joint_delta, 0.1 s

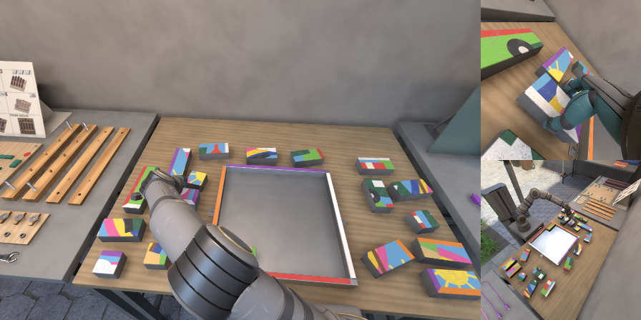R joints -78 48 -36 83 -9 35 65, 450 391 50, 0 0 -100, 100 -3 0, 52, tips 13 6 105, 17 71 105, 3 71 105. Torso joints 495. Base. Camera 21 167 669, 70 5 -71, 7 -100 0

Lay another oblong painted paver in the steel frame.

R566346535645468398326485t502532494i500478496m500487498 B500500500
